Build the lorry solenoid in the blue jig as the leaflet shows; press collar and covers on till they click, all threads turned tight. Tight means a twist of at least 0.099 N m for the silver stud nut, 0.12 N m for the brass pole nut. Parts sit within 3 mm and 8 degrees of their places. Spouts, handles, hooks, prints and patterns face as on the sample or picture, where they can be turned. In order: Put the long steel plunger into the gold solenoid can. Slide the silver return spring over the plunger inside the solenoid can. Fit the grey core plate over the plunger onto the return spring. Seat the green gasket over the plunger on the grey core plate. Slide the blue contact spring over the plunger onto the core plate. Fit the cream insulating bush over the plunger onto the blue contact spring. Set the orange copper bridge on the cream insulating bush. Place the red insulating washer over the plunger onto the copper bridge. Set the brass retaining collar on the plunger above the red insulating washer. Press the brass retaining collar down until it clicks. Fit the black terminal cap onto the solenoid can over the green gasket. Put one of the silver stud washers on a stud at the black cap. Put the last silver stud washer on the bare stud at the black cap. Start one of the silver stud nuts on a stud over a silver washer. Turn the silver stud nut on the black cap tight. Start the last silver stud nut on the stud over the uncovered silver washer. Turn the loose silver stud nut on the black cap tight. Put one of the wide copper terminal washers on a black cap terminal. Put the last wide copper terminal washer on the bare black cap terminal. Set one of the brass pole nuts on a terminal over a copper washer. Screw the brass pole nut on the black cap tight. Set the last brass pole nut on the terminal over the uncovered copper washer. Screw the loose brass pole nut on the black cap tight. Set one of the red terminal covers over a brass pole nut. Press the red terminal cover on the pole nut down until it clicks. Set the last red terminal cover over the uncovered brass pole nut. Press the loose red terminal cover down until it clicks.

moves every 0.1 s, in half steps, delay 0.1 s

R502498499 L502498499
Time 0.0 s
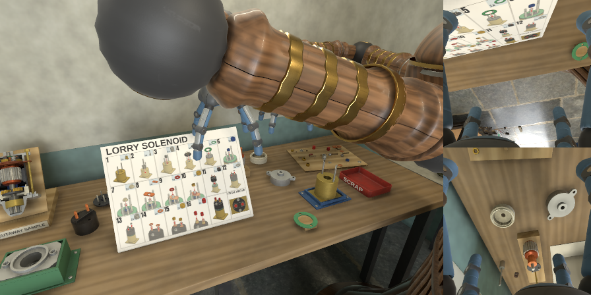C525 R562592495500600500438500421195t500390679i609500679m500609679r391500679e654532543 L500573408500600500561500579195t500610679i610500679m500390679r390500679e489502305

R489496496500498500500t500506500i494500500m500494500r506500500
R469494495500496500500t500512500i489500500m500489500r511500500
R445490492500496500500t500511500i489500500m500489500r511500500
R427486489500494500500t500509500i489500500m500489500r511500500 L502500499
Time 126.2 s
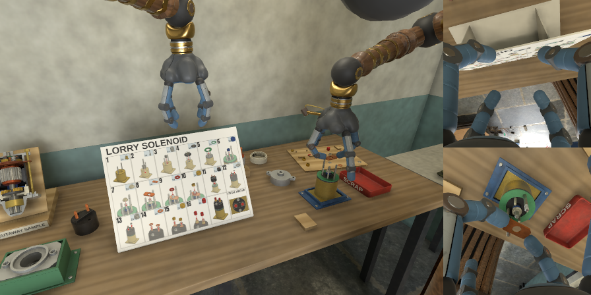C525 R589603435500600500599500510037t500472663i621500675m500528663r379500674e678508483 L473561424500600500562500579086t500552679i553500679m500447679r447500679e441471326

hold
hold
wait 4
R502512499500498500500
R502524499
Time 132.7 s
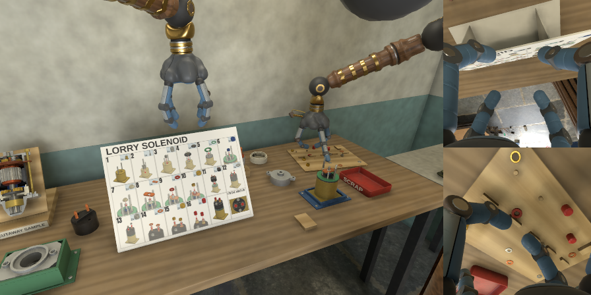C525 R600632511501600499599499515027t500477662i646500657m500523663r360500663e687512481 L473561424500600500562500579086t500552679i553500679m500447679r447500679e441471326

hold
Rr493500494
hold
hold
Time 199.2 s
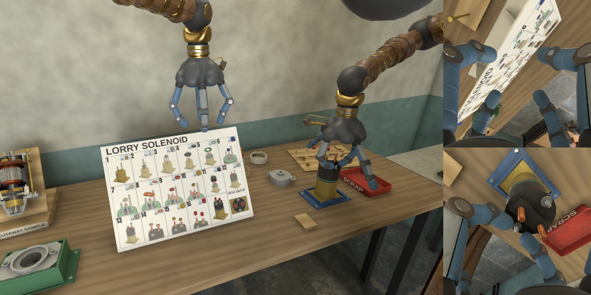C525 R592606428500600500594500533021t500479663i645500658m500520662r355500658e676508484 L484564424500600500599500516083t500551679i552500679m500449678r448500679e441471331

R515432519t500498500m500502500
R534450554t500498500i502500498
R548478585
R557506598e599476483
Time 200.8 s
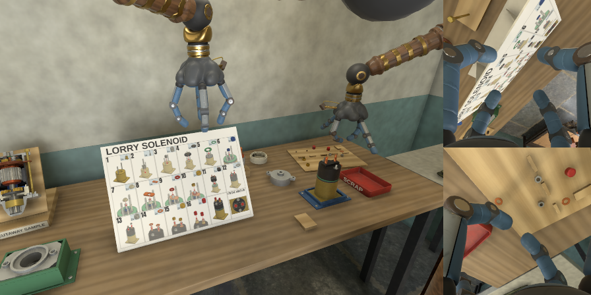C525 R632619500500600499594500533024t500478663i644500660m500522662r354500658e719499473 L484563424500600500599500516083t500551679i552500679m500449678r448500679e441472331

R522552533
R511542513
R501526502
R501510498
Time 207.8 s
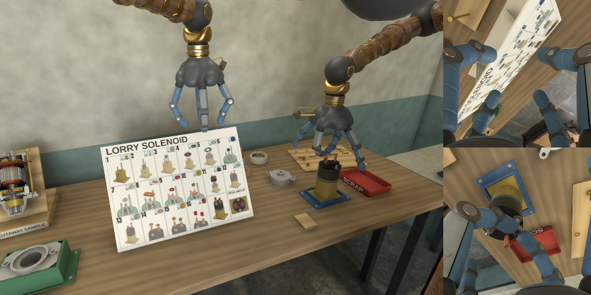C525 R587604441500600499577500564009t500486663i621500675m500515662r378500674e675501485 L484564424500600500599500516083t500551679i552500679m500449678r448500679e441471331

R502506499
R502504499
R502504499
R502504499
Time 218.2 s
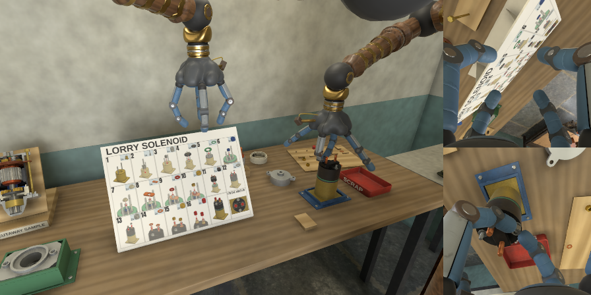C525 R586608441499600499569502572010t500486664i646500658m500515664r354500658e675500485 L484564424500600500599500516083t500551679i552500679m500449678r448500679e441471331

R502500499502566499500t500503497i498500502m500495496r502500502
R504500499503588497500t500506495i492500506m500490492r506500505
R502500499501598496500t500508494m499488491r507500506e514556487
R502500499501600496500i492500506r508500506
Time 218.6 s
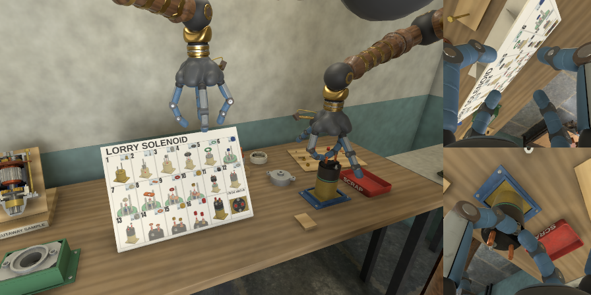C525 R587608441501600500598500519008t500487662i639500663m501515663r359500662e678510483 L484563424500600500599500516083t500551679i552500679m500449678r448500679e441471331

R503500497501582496500t500504497i499500501m499492495r502500502
R503500497501542498500t500501500i504500498m500499499r497500498
R501500496500500500500t500499500i505500496m500501500r495500496
R501500496501468502500t500498500m500502500
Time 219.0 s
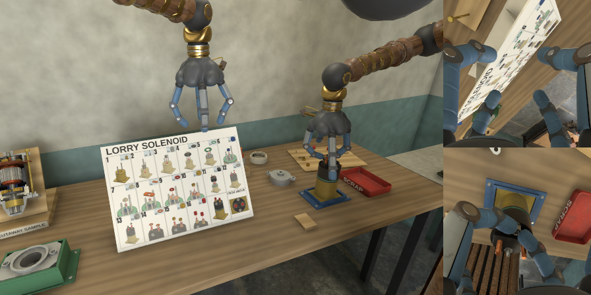C525 R587608441502600499599498484009t500486663i641500662m501515663r359500662e679515482 L484563424500600500599500516083t500551679i552500679m500449678r448500679e441471331

R502500499501442502500t500497500m500502500e491474508
R502498499499420504500t500496500m500503500
R502498499499406504500
R502498501499402504500i501500499m500501500r497500497
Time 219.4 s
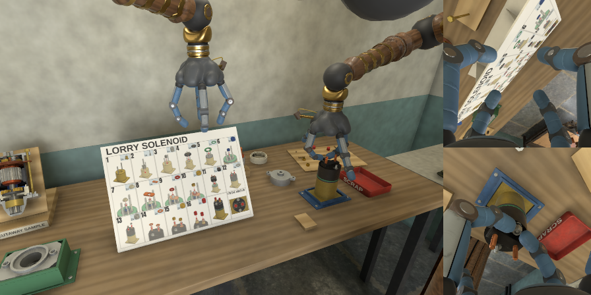C525 R587608441500600500592500539016t500482662i642500661m501518663r360500663e677507484 L484563424500600500599500516083t500551679i552500679m500449678r448500679e441471331

R502500499497406503500t500501500i504500497m499498500r494500495
R502498499497440503500t500505501m499495500
Rm499495500
R502498499500518500500t500505500m500495500
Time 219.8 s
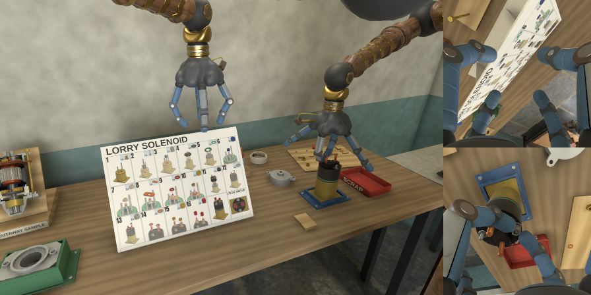C525 R586608441499600498565502576011t500485664i646500658m500516664r356500659e675499485 L484564424500600500599500516083t500551679i552500679m500449678r448500679e441471331

R502500499500544500500t500501498m500497498
R504500499501568498500t500504496i497500503m500493494r501500501
R504500499503586497500t500506494i493500506m499489490r506500505e512552489
R502500499504596495500t500507494i493500506m498488491r509500507
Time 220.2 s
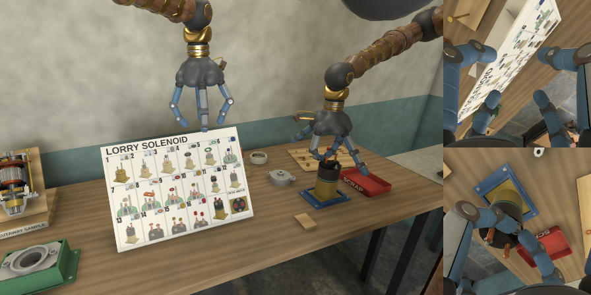C525 R587608441500600499593501537008t500486662i644500660m502514662r357500660e677507484 L484563424500600500599500516083t500551679i552500679m500449678r448500679e441471331

R501500496502602494500t500507495i492500506r509500507
R501500498502584494500t500504498i498500501m498494496r502500502
R501500498501540498500t500501500i504500497m499499500r495500496
R501500498500496500500t500499500m499501500r493500495
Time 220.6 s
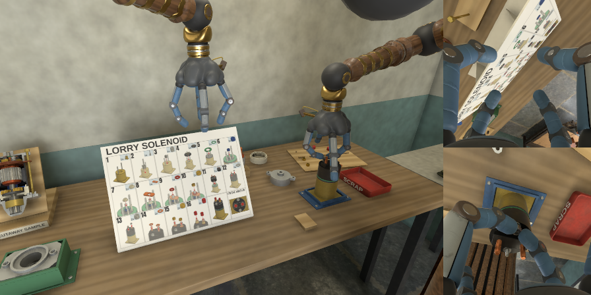C525 R587608441503600499598497481008t500487662i639500664m503514663r362500665e679516481 L484563424500600500599500516083t500551679i552500679m500449678r448500679e441471331

R501500498501464502500t500497500m499502500
R502500499501440504500t500496500m499502499
R502500499499418504500m499502499
R502498499498406506500t500498500m500502500
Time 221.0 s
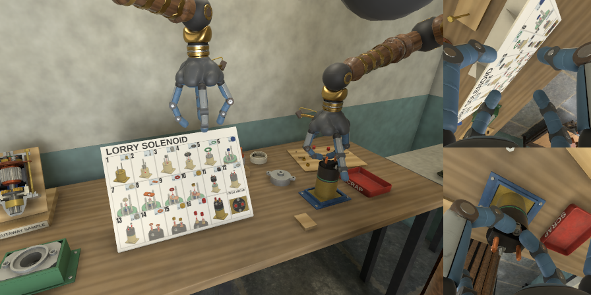C525 R587608441501600500597499523014t500483662i643500660m502517662r359500662e677509483 L484564424500600500599500516083t500551679i552500679m500449678r448500679e441471331

R502498499496404505500i501500499m500502500r498500498e493458508
R503498497496408505500t500502501i503500497m498499501r495500496
R502498499497442503500t500504501m498496501
R502498499499484502500
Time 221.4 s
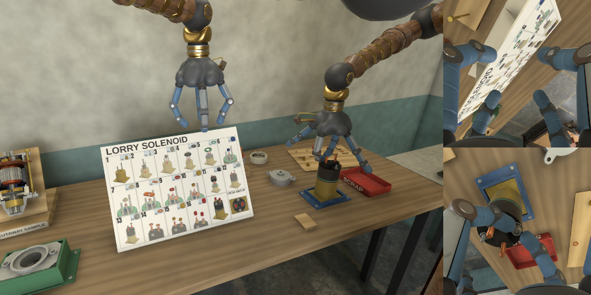C525 R586608441498600498565503576013t500484663i643500661m500517663r356500660e675500485 L484563424500600500599500516083t500551679i552500679m500449678r448500679e441471331

R502500499500522500500t500505500m500495500
R502500499501548498500t500501499m500498498
R502500499503570497500t500503497i501500499m500493495r503500503
R502500499504586495500t500506494i497500502m499489491r507500506
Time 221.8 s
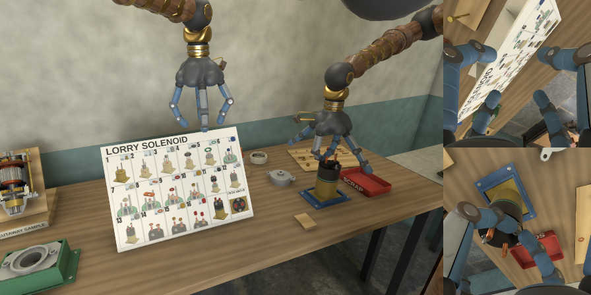C525 R587608441499600499586501551009t500486663i642500661m501515663r354500658e677505484 L484563424500600500599500516083t500551679i552500679m500449678r448500679e441471331

R502500499502596494500t500507494i493500505m499488491r507500506
R502500499502602494500t500507495i493500506r508500506
R502500499502580494500t500503498i501500500m499494496r501500501
R502500499501536496500t500499500i508500494m500500501r496500496
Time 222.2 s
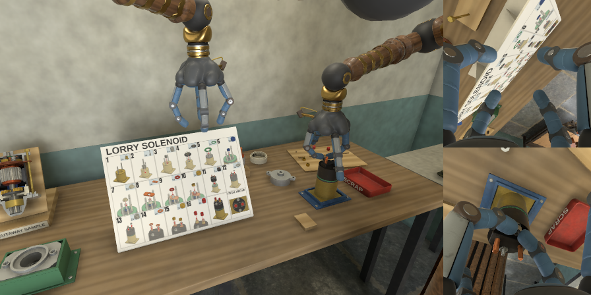C525 R587608441503600499599497485007t500488662i633500668m501514662r363500665e678515482 L484563424500600500599500516083t500551679i552500679m500449678r448500679e441471331

R502500499500494500500m500501500
R501498498501462502500t500498501m500502500e494486505
R502498499501438504500t500497500m500502499r496500497
R502500499498416506500t500496500m500502499
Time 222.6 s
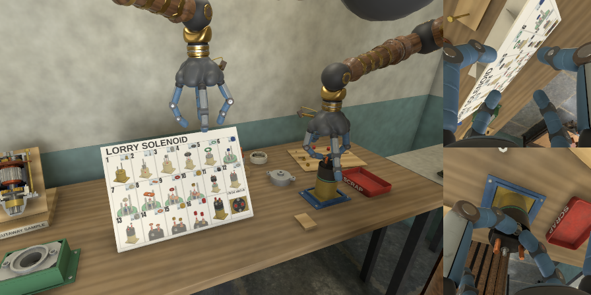C525 R587608441502600500600498508012t500485662i640500663m501517663r362500664e677512483 L484564424500600500599500516083t500551679i552500679m500449678r448500679e441472331

R502500499498404508500m500502499
R502498499496402507500t500499500
R502498499496412505500t500502501i506500495m499498501r495500495
R502498499497448503500t500504501m499496501
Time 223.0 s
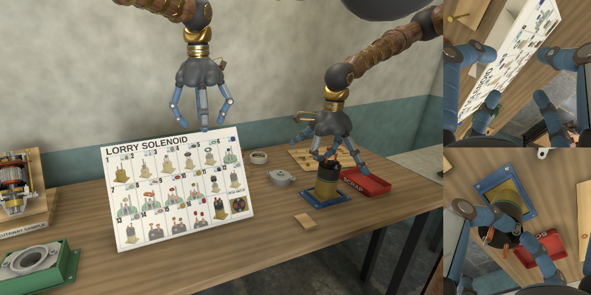C525 R586608441498600498571503571016t500483662i641500662m501518662r358500661e676501485 L484563424500600500599500516083t500551679i552500679m500449678r448500679e441471331

R502498499498488501500t500504501r496500496
R502500499500524500500t500505500m500495500
R502500499502550499500t500501499m500499499
R502500499503572497500t500503497i500500499m500495496r497500497e507544492
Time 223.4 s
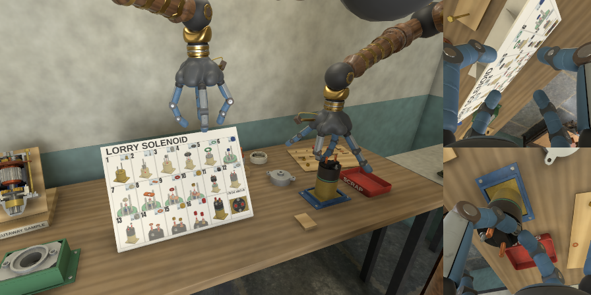C525 R586608441498600498578503563009t500486664i644500659m501515664r358500661e676502485 L484563424500600500599500516083t500551679i552500679m500449678r448500679e441471331

R504500499504588493500t500505495i496500503m499490492r501500501
R502500499502598492500t500507494i492500506m499487490r505500504
R502500499502602492500i495500504m499489492r505500504
R502500499502574494500t500503498i501500499m500495496r502500501
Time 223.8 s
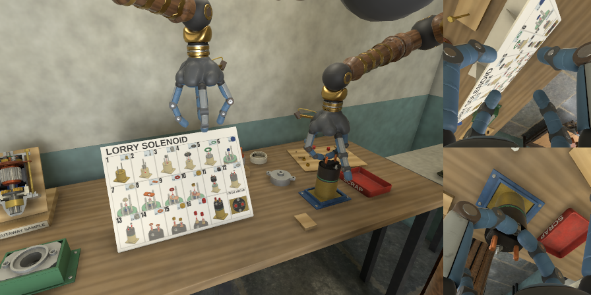C525 R587608442503600500600497496008t500487662i633500668m500514663r363500665e678513482 L484563424500600500599500516083t500551679i552500679m500449678r448500679e441471331

R502500499501530496500t500499500i508500494m501500500r497500497
R501498498500490500500m501501500r496500497
R501498498501462504500t500498500m500502500r499500500
R502500499500436506500t500497500m500502500e500474506
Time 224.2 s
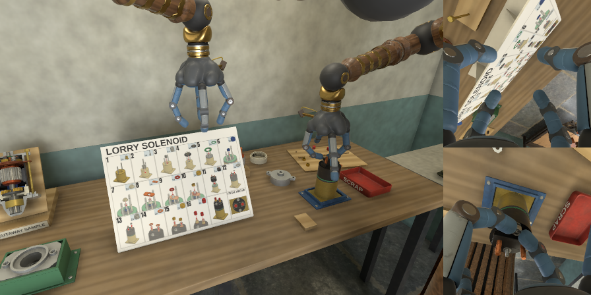C525 R587608441503600500600497495011t500486662i640500663m501516663r360500663e677513482 L484564424500600500599500516083t500551679i552500679m500449678r448500679e441471331

R502500499498414506500t500497500m500502499r499500500
R502498499498404508500m500502500
R502498499496404507500
R502498499494414507500t500502501i505500495m499497500r494500495
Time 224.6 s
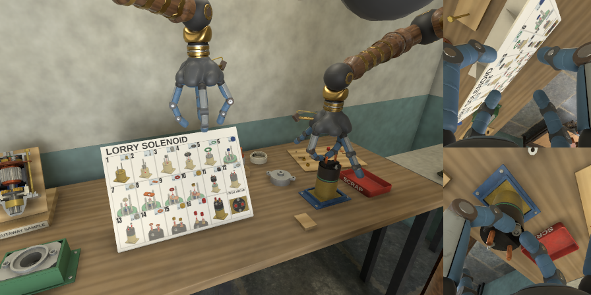C525 R587608441499600499580502560016t500483662i641500662m501518663r360500663e676503485 L484564424500600500599500516083t500551679i552500679m500449678r448500679e441471331

R502498499496450505500t500504501m499495500
R504500499499490504500
R502500499500524500500t500499500m500495500
R502500499501550496500t500502498m500498498
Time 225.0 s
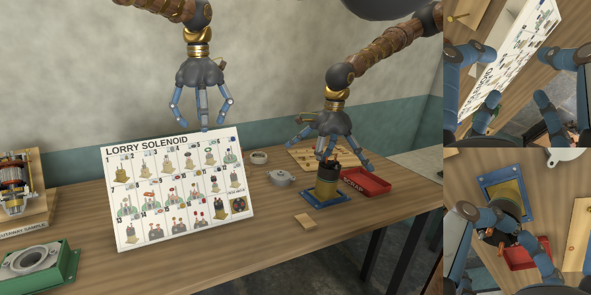C525 R586608441497600497571504571010t500485663i641500662m500515663r356500659e677501485 L484563424500600500599500516083t500551679i552500679m500449678r448500679e441471331

R502500499504572495500t500505496i502500498m500494495r501500501
R503500497504588493500t500508494i498500502m499490491r506500505e499552489
R503500497503598490500i494500505m498489491r509500508
R503500497503602490500t500507496i495500504m498489492r509500507
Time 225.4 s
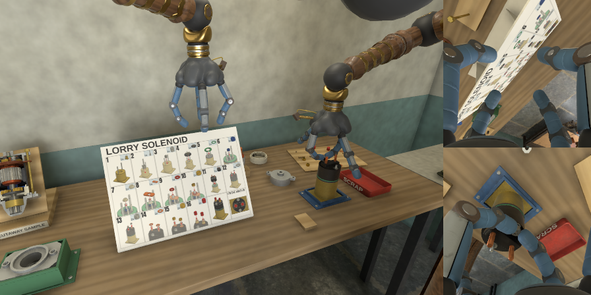C525 R587608442502600499599499516008t500487662i638500664m501515663r360500663e677511483 L484564424500600500599500516083t500551679i552500679m500449678r448500679e441471331

R503498497502576492500t500503498i498500501m499494496r501500501
Rt500499500i503500497m500499500r494500495
R501500496500492500500m500501500
R501500496501462502500t500498500m499502500
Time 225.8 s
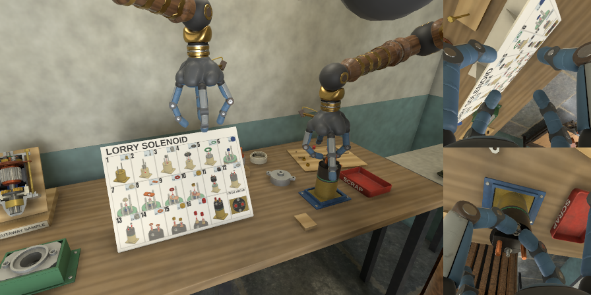C525 R587608441505600499599495486010t500486662i633500668m502515663r361500664e677515482 L484563424500600500599500516083t500551679i552500679m500449678r448500679e441471331

R502498499500436506500t500497500m499503499
R502500499497414510500t500497500
R502500501497406510500
R504498499495406509500m499501500r496500497e504458507
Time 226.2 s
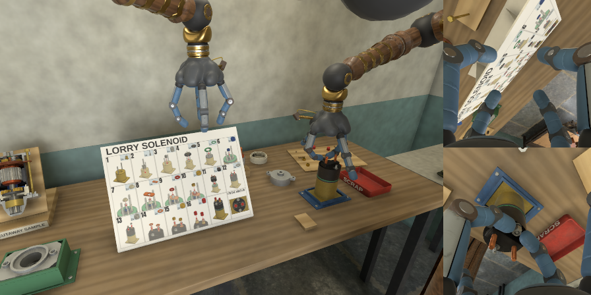C525 R587608441499600500590501544016t500483662i633500668m502518662r360500663e676506484 L484564424500600500599500516083t500551679i552500679m500449678r448500679e441471331

R502498499494414507500t500499501i505500496r495500496
R502498499496446505500i513500490
hold
Ri510500492r498500498
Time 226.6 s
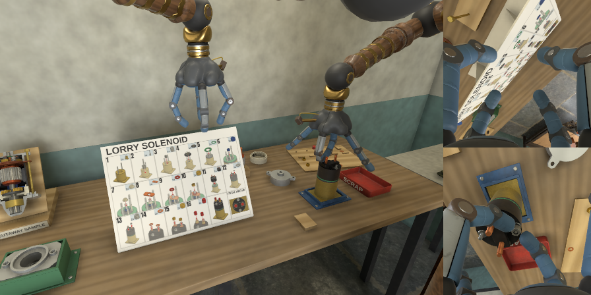C525 R586608441497600496564505577017t500482663i640500663m501518662r356500660e677500485 L484564424500600500599500516083t500551679i552500679m500449678r448500679e441471331

Rm499500500
Rt500503500i503500497m499498500
Rt500505500m499496500
R502498499500502500500t500505500m500495500
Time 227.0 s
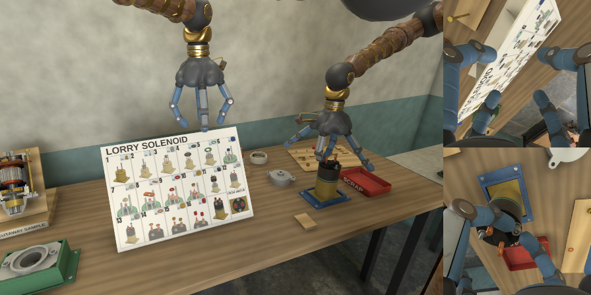C525 R586608441497600496564505576013t500484663i645500658m500517663r356500660e677500485 L484563424500600500599500516083t500551679i552500679m500449678r448500679e441471331

R502498499501504498500t500505500m500495500
R502500499502510499500t500501498m500498498r498500498
R502500499502526499500t500504495i495500505m500494494r501500501
R502500499502544499500t500507494i493500506m500490491r505500504
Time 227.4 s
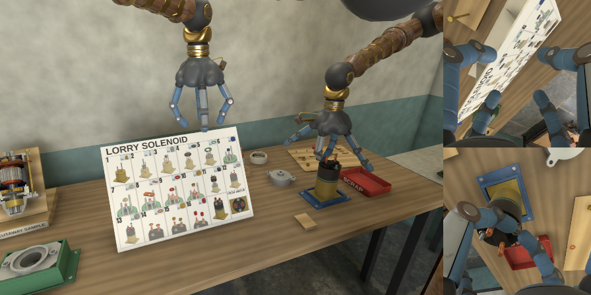C525 R586608441497600497572504569009t500486662i645500658m500515663r357500660e677501485 L484564424500600500599500516083t500551679i552500679m500449678r448500679e441471331

R502500499504568495500i492500506m500489492r508500506
R503500497504586493500i492500506r509500507
R502500499503596490500i492500506m498489493r508500506e499552489
R502500499501602490500i493500505m497490493r507500505
